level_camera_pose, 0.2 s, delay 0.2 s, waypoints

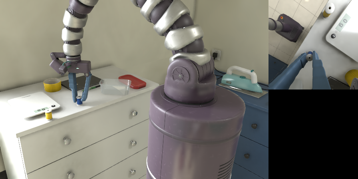R -259 506 1046, 0 100 -1, -100 0 9, 23. Camera 1486, 1 40 92, 100 -2 0
R435626512500600499400500509023

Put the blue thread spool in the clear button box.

R436617512501600499400501509000
